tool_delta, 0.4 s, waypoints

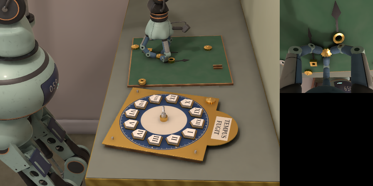R 28 772 1309, -1 100 0, -59 -1 -81, 23, tips 0 -20 132, 17 9 132, -16 10 132. Base. Camera 781, -3 57 82, 100 5 0

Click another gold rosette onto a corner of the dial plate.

R500500498500500500484t500505497i493496496m508496495 B500500500
